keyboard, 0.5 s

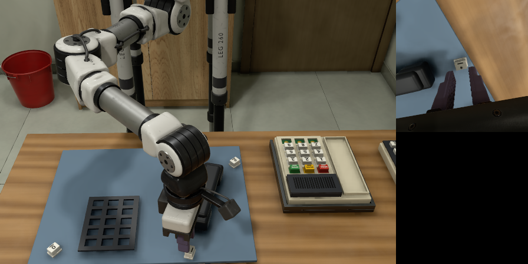R -24 669 489, 0 100 0, -27 0 -96, 22. Base. Camera 725, 0 64 77, 100 0 0

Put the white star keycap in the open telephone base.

> d5 f27 s2 z10
